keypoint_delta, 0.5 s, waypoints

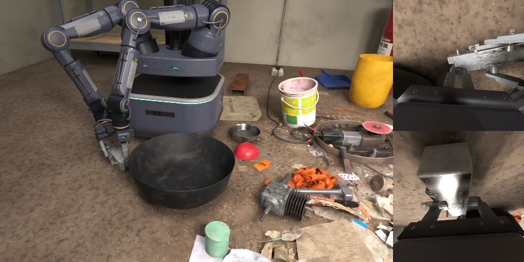R -350 661 1070, 39 76 -51, 80 0 60, 81. L -292 629 1003, 0 100 0, -35 0 94, 16. Camera 695, 0 46 89, 100 -1 0

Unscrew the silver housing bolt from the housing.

R499501500507501507492500495 L501496499501500482500500517
